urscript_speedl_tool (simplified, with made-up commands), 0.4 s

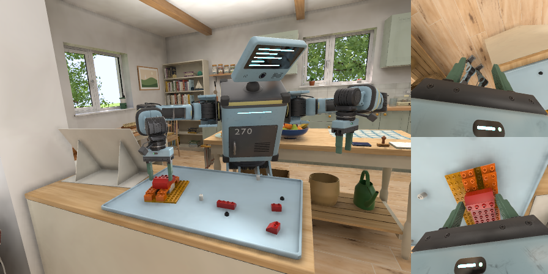R -196 325 801, 0 100 -1, -98 0 18, 71. L 550 255 837, 1 100 -1, -86 0 -52, 60. Base. Camera 407, -1 21 98, 100 5 0

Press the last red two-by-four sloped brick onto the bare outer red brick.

right: speedl(in_tool([0.022, -0.098, -0.058, -0.01, -0.02, 0.08]), a=5)
right: rq_move(91)
left: speedl(in_tool([0.000, 0.000, 0.000, 0.00, 0.00, 0.00]), a=5)
left: rq_move(117)
set_base([0.000, 0.000, 0.000])
